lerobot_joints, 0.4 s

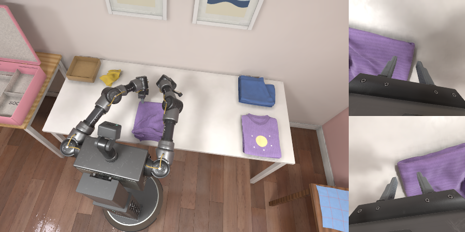R joints 105 0 -135 48 -68 44 43, 662 -172 880, -7 -1 -100, -99 -9 8, 53. L joints 105 -15 -138 44 -61 50 69, 641 30 880, -7 -1 -100, 99 10 -7, 52. Torso joints 644. Base. Camera -250 -362 2344, 48 7 -88, 22 -97 4
{"right_j1.pos": 104.8, "right_j2.pos": 0.2, "right_j3.pos": -135.3, "right_j4.pos": 47.7, "right_j5.pos": -67.9, "right_j6.pos": 43.6, "right_j7.pos": 42.9, "right_grip.pos": 48, "left_j1.pos": 104.9, "left_j2.pos": -14.9, "left_j3.pos": -138.3, "left_j4.pos": 43.7, "left_j5.pos": -61.4, "left_j6.pos": 50.1, "left_j7.pos": 69.4, "left_grip.pos": 47, "t1.pos": 644.0, "forward.pos": 0.0, "left.pos": 0.0, "turn_left.pos": 0.0}

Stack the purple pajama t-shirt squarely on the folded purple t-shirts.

{"right_j1.pos": 101.4, "right_j2.pos": -0.4, "right_j3.pos": -135.5, "right_j4.pos": 45.9, "right_j5.pos": -66.2, "right_j6.pos": 41.9, "right_j7.pos": 43.4, "right_grip.pos": 48, "left_j1.pos": 101.8, "left_j2.pos": -14.8, "left_j3.pos": -137.9, "left_j4.pos": 43.2, "left_j5.pos": -60.4, "left_j6.pos": 47.5, "left_j7.pos": 69.9, "left_grip.pos": 47, "t1.pos": 644.0, "forward.pos": -0.1, "left.pos": 0.0, "turn_left.pos": 0.0}
